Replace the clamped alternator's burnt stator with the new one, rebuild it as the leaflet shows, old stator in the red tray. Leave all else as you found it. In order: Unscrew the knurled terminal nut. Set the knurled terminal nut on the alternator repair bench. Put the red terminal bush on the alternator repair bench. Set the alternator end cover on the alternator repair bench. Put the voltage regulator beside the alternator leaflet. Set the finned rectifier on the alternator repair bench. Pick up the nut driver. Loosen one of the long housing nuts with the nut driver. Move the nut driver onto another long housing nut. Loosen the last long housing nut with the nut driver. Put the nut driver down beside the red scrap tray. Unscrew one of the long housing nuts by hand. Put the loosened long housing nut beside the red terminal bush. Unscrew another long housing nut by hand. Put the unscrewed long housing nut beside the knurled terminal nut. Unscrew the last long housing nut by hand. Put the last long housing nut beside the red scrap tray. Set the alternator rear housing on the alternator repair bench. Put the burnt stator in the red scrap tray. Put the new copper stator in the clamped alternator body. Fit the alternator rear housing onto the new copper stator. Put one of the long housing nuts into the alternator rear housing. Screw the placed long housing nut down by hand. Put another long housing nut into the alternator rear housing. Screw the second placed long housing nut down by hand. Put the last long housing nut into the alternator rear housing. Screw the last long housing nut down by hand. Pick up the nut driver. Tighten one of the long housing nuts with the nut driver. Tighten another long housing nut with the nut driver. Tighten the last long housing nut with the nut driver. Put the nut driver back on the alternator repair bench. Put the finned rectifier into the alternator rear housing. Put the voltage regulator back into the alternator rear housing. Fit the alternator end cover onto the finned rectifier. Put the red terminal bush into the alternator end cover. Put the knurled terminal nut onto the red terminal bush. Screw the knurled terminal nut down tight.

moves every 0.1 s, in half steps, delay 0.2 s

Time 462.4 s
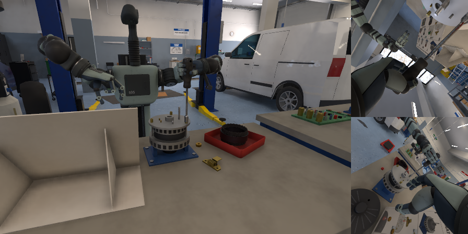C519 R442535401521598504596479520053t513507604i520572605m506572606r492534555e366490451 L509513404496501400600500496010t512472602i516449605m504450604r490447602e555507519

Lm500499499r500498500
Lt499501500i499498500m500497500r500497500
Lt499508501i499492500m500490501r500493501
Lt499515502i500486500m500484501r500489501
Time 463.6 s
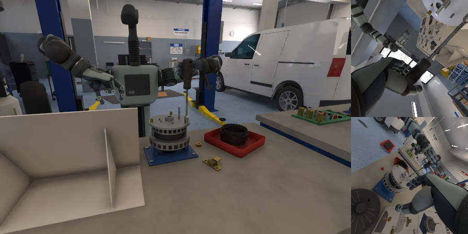C519 R442535401521598504596479520053t513507604i520572605m506572606r492534555e367490451 L509512405497501400600500497042t513488605i518434605m503433605r490434602e555507519

L498498502500492500500
L496500503500484500500
L495500503500474500500
L494500501500468500500
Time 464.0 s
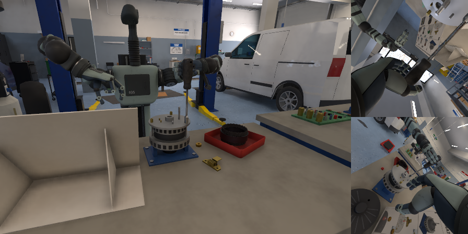C519 R442535401521598504596479520053t513507604i520572605m506572606r492534555e367490451 L509512405499501400600500499042t513488604i518433605m503433605r490434602e555507520

L492500502500464500500e495492495
L492500502498464500500e492490489
L494502501498464500500e487482484
L495500503500468500500
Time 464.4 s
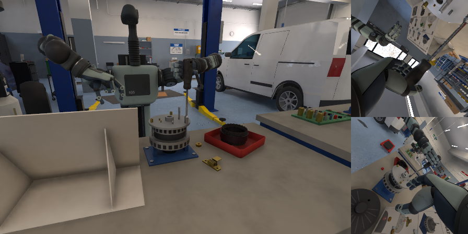C519 R442535401521598504596479520053t513507604i520572605m506572606r492534555e367490451 L508513405524501403597500524042t513488604i518433605m503433605r490434602e554505520

L495500503500474500500
L495500503500482500500
L498500502
hold
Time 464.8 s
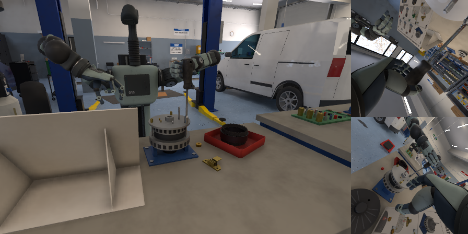C519 R442535401521598504596479520053t513507604i520572605m506572606r492534555e367490451 L508513405544501410590500544042t513488604i518433605m503433605r490434602e551501518

hold
Lt500497500i500504500m500504500r500503500
Lt500495500i500505500m500505500r500505500
Li500505500m500505500
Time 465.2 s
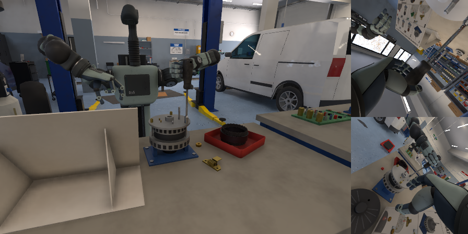C519 R442535401521598504596479520053t513507604i520572605m506572606r492534555e367490451 L508513405545501411589500545042t513488604i518433605m503433605r490434602e551500517

Lt500496500i500505500m500505500r500505500
Lt500496500i500505500m500505500r500504500
Lt500496500i500505500m500505500r500504500
Lt500501500i500505500m500505500r500499500
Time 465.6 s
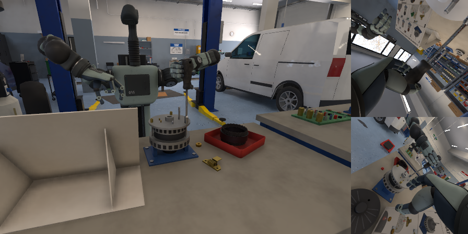C519 R442535401521598504596479520053t513507604i520572605m506572606r492534555e367490451 L508513405545501411589500545032t513483604i518439605m504439605r490439602e551500517

Lt500494499i500503499m500502499r500501500
Lt501480495i499509497m500504498r500502500
Lt503468489i499514495m500507497r500504499
Lt503467487i499517494m500509497r500504499
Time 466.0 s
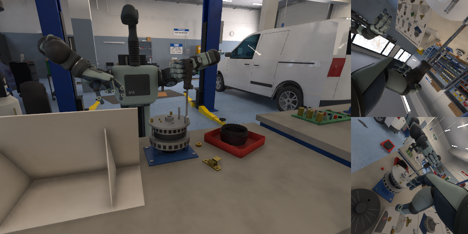C519 R442535401521598504596479520053t513507604i520572605m506572606r492534555e367490451 L508513405545501411589500545028t513483605i518443605m503443605r490441602e551500517

Lt504468487i500519493m500511496r500505499
hold
hold
hold
L498484502
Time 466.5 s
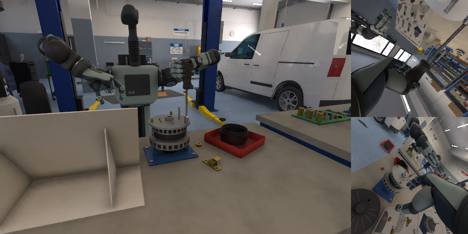C519 R442535401521598504596479520053t513507604i520572605m506572606r492534555e367490451 L508513405545501411589500545024t513479604i518444605m503442605r489441602e551500517

L498470502
L498462502
L498470502
L498482502
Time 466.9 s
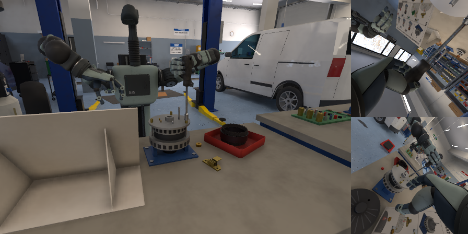C519 R442535401521598504596479520053t513507604i520572605m506572606r492534555e367490451 L508510405545501411589500545024t513479604i519443605m503443605r489441602e550498517

L498492502t501469488r501505499
hold
hold
L501498506497498507500
L506498507495498513500
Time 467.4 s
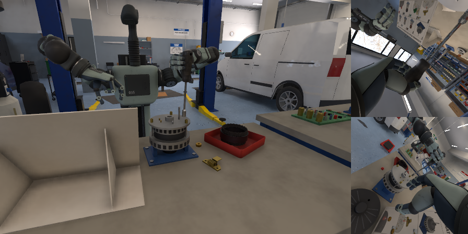C519 R442535401521598504596479520053t513507604i520572605m506572606r492534555e367490451 L508507405545501411589500545024t514479604i519443605m503443605r490442602e549496518

L508500509490500520500e516530501
L510500510485500526500
L513502512483500528500
L515502513479502527500t500469487
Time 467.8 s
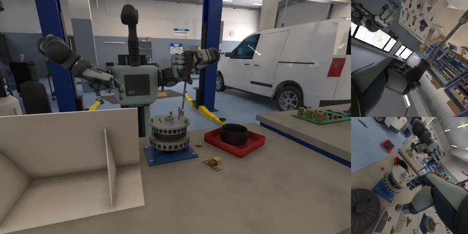C519 R442535401521598504596479520053t513507604i520572605m506572606r492534555e367490451 L509507406546502411588510546024t514479604i519443605m503443605r490442602e551499519

L522508520477500525500
L535514530476500521500
L551518541482500514500
L559518547491500506500
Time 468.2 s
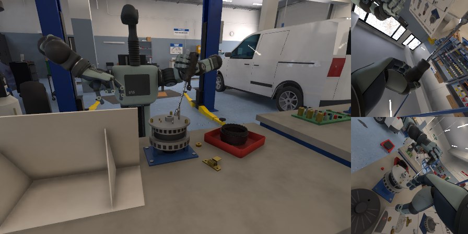C519 R442535401521598504596479520053t513507604i520572605m506572606r492534555e367490451 L512507408545499411585530543024t514479604i519444605m503443605r490442602e555508520

L549516541
L532510528498500500500
L515504513
hold
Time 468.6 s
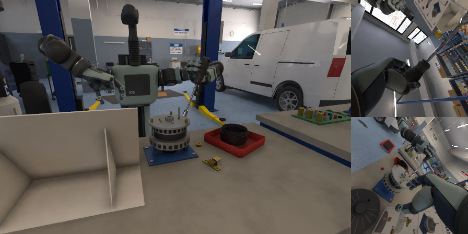C519 R442535401521598504596479520053t513507604i520572605m506572606r492534555e366490451 L524512417546494411582542540024t513479604i519444605m503443605r490442602e560516529

hold
hold
Lt500469488i498519493m501511496r500506498
hold
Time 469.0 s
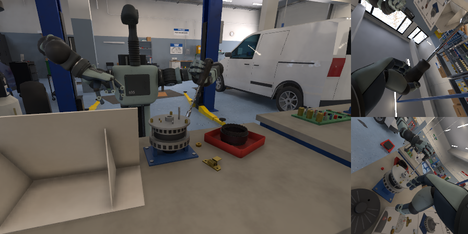C519 R442535401521598504596479520053t513507604i520572605m506572606r492534555e367490451 L526513418546494411582542540024t513479604i519444605m503443605r490442602e561517531

hold
L496506499500500498500
L493512497501498496500
L493512497
L493506497502498500500
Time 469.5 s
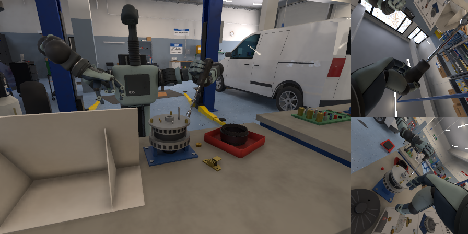C519 R442535401521598504596479520053t513507604i520572605m506572606r492534555e367490451 L526513418546494411582542540024t513480604i517444605m503443605r489442602e561517531

L493500497505486503500
L493498497507480505500
L493498497497508496500e502508498
L496500499486536491500
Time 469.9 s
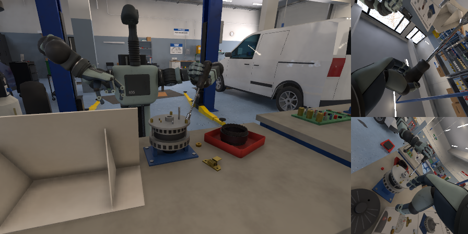C519 R442535401521598504596479520053t513507604i520572605m506572606r492534555e367490451 L525515417550495414580540544024t512480604i517444605m503443605r489442602e560517529

L498500498496510499500
L491498496510474508500
L485496497502494502500
L490498500490528490500
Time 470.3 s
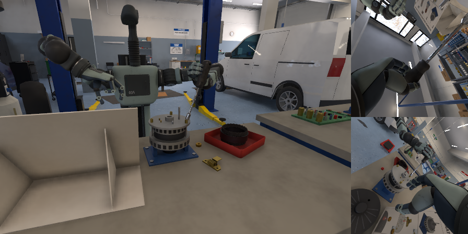C519 R443535401521598504596479520053t513507604i520572605m506572606r492534555e367490451 L524515416544492410584540537024t512480604i517444605m503443605r489442602e560518529

L500500500497506496500
L500500500512468510500
L494498501507478507500
L495498503497508496500
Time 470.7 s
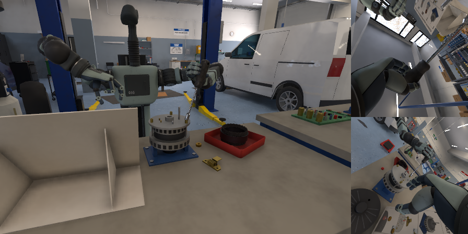C519 R442535401521598504596479520053t513507604i520572605m506572606r492534555e367490451 L522514415541491409585539534024t511480604i517444605m503443605r489442602e560517527

L503500504495516495500t504468487i500517494m501510497
hold
L501500504
hold
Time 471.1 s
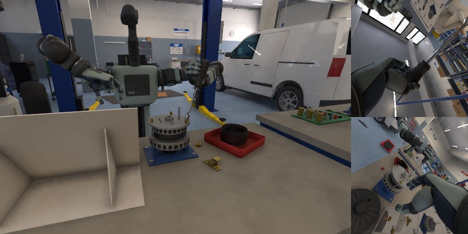C519 R442535401521598504596479520053t513507604i520572605m506572606r492534555e367490451 L522514415548494412582540542024t511480604i517444605m503443605r489442602e559516527

L494498499500502498500
L486494491502512487500
L474488483508518478500
L464488475521490481500e481458469
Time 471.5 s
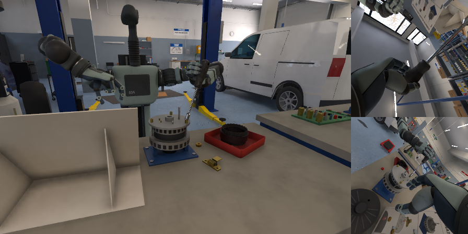C519 R442535401521598504596479520053t513507604i520572605m506572606r492534555e367490451 L523514415546494411582540540024t512480604i517444605m504443605r489442602e560516527

L457490472528464486500e463426448
L461492477518492480500e472440471
L470496484509530474500
L478502482512508481500
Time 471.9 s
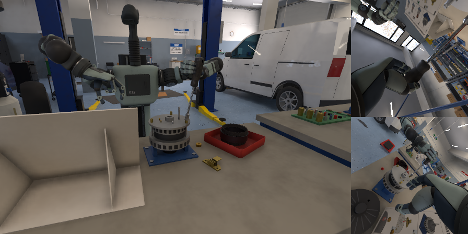C519 R443535401521598504596479520053t513507604i520572605m506572606r492534555e367490451 L516512410550499413585523548024t511480604i517444605m504443605r489442602e556507522

L476498482518468486500e446426454
L473496487513488485500e460440474
L480494494507526484500
L498496500503520493500
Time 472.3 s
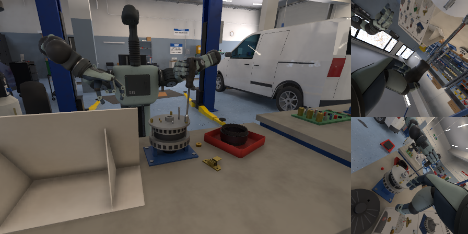C519 R443535401521598504596479520053t513507604i520572605m506572606r492534555e367490451 L512513406545500411589508545024t512480604i517444605m504443605r489442602e550497518

L505496505500494500500
L499496504500488500500
hold
hold
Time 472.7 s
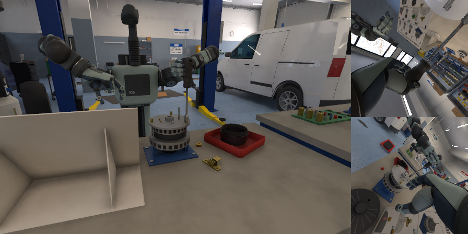C519 R443535401521598504596479520053t513507604i520572605m506572606r492534555e367490451 L509512405543501410590498543024t513480604i517444605m504443605r490442602e548495518

L500498502498498500500
hold
hold
Lt502476492i500514496m500507497r500504499
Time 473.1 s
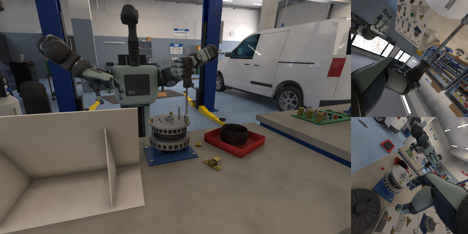C519 R442535401521598504596479520053t513507604i520572605m506572606r492534555e367490451 L508512405545501411589498545024t513480604i517444605m504443605r490442602e548494518

Lt500492498i500505499m500503499r500501500
Lt500501500i500499500m500499500r500499500
hold
Li500499500m500499500r500499500
Lt499500500i500499500m500499500r500499500
Lt500502500i500497500m500497500r500497500
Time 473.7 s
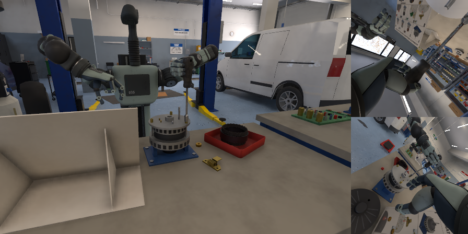C519 R442535401521598504596479520053t513507604i520572605m506572606r492534555e367490451 L509512405545501411589498545028t513482604i517442605m504442605r489441602e548494518

Lt500506500i500493500m500494500r500494500
Lt500506500i500492500m500493500r500492500
Li500495500r500495500
Li501498500
